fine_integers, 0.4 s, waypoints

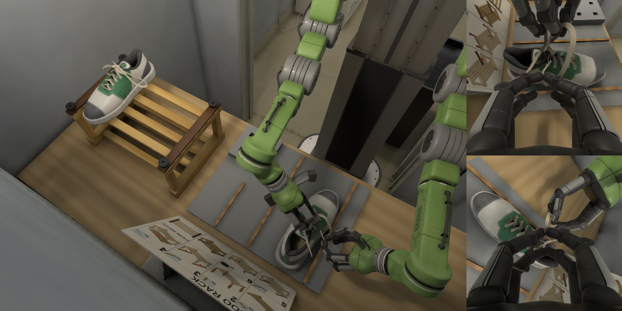R 553 28 162, 1 65 -76, 69 54 48, 0, tips 18 -4 144, 18 10 144, -18 6 145, -18 -5 142. L 565 109 119, -5 -69 -72, -100 8 0, 0, tips 18 5 144, 18 -9 144, -18 -19 146, -18 19 147. Base. Camera 880 50 1024, -39 -30 -87, -55 84 -4
55346,2785,16173,-10207,-25349,-9499,0,1836,-441,14388,1843,968,14403,-1842,648,14473,-1842,-469,14193,56491,10881,11935,16909,-18316,6852,0,1783,507,14447,1842,-937,14396,-1842,-1919,14631,-1842,1949,14696,0,0,0

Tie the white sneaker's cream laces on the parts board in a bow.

54367,2832,16138,-9741,-25507,-9808,0,1841,433,13956,1842,-422,13714,-1842,-286,14013,-1842,154,13946,57499,10373,11156,16524,-18905,6383,0,1798,-427,13992,1842,429,13727,-1842,-1947,14640,-1842,1941,14700,-3,-8,-2
